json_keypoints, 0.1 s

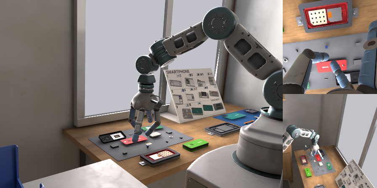R 520 7 821, -1 1 -100, 80 60 0, 11, tips 0 -16 156, 119 0 142, 0 14 156, -119 0 142. Camera -175 596 1162, 76 -62 -21, -62 -78 5
{"arm": {"points": [520.9, 6.1, 940.5, 507.6, -2.5, 820.6, 532.7, 16.1, 820.5], "thumb": [0.0, -15.9, 156.1], "index": [119.5, 0.0, 142.2], "middle": [0.0, 14.4, 155.8], "ring": [-119.4, 0.0, 142.2]}}

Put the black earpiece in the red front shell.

{"arm": {"points": [577.5, -9.1, 938.2, 568.3, -22.8, 818.2, 586.4, 4.1, 818.2], "thumb": [0.0, -15.5, 157.1], "index": [123.1, 0.0, 139.1], "middle": [0.0, 15.3, 156.8], "ring": [-123.1, 0.0, 138.6]}}
